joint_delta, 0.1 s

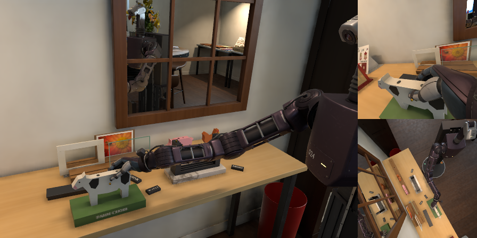R joints 46 19 -40 63 -9 -49 124, 727 -185 134, 74 36 -58, 44 -90 1, 18, tips 15 29 106, 20 60 105, 3 60 105, -10 77 102, -23 78 91. Torso joints 712. Base. Camera 579 637 684, -8 -93 -37, -100 7 6

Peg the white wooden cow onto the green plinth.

R500499500499500500500526t495481499i500514500m500510500r500500500l500500500 B500500500
